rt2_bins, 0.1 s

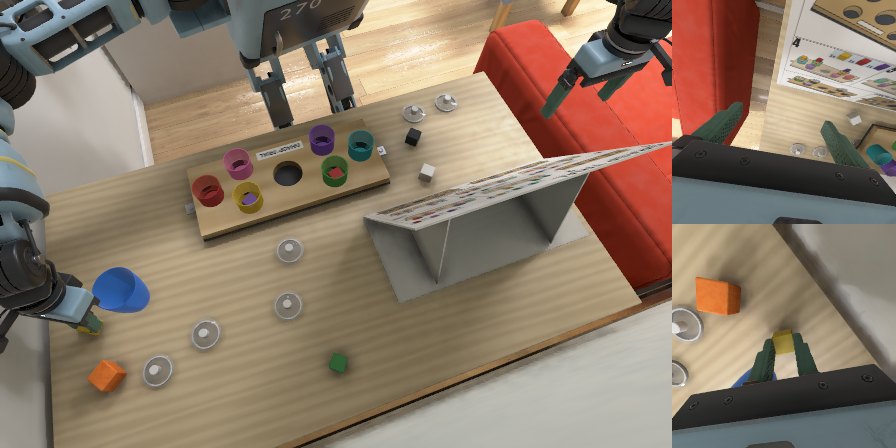R 460 -668 35, 13 -11 -99, -62 -79 0, 26. L 561 276 193, 0 -1 -100, -15 -99 1, 110. Base. Camera 784 -329 732, -37 19 -91, 48 88 -1

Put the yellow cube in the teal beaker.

0 140 139 134 128 128 134 254 128 128 128 128 128 128 0 128 128 128
